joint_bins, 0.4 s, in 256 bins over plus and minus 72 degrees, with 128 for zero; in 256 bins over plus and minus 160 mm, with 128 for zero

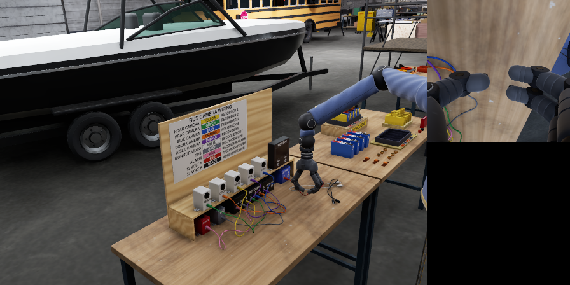R joints 97 78 -123 107 -62 4 -39, 561 -562 108, -4 19 -98, -92 39 11, 22, tips 0 -23 159, 15 22 160, -15 22 160. Torso joints 908. Base. Camera 553 1134 1012, 26 -90 -35, -97 -26 -5

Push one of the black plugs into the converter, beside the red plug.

125 138 127 126 123 127 87 38 128 128 128 128 128 128 128 128 128 129 128 128 128
